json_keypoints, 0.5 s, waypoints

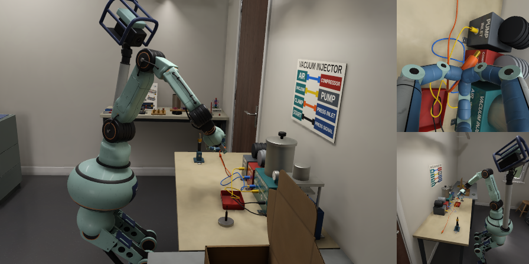R 444 -141 993, 46 50 -73, 89 -30 35, 0, tips 0 -9 133, 5 3 130, -7 7 134. Base. Camera 204 -1524 1439, 9 96 -25, 100 -8 4
{"arm": {"points": [388.5, -201.2, 1080.9, 435.0, -137.7, 989.7, 453.0, -143.9, 996.9], "thumb": [0.0, -8.9, 133.0], "index": [4.7, 3.0, 130.1], "middle": [-7.4, 6.9, 133.6]}, "base": [0.0, 0.0, 0.000]}

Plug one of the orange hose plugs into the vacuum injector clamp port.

{"arm": {"points": [373.2, -294.8, 1083.9, 435.2, -249.2, 990.3, 459.0, -269.6, 1002.1], "thumb": [0.0, 9.7, 117.6], "index": [-14.9, -8.5, 110.8], "middle": [15.7, -9.0, 108.2]}, "base": [-0.1, 0.0, 0.000]}
